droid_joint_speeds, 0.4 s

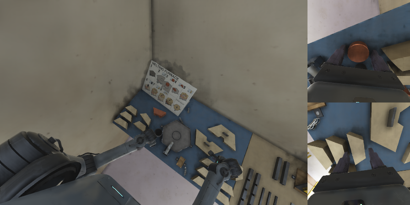R joints -2 -4 8 87 32 -84 51, 397 -317 91, 0 0 -100, 100 -3 0, 58. L joints -14 5 -26 87 5 -72 -9, 285 119 21, 0 0 -100, 50 86 0, 78. Torso joints 681. Base. Camera 209 35 972, 34 24 -91, 58 -81 0

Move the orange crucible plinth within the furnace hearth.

[0.00, 0.00, 0.00, 0.00, 0.00, 0.00, 0.00, 0.38, 0.01, 0.00, 0.00, -0.01, 0.00, 0.00, 0.00, 0.49, 0.000, 0.000, 0.000, 0.000]
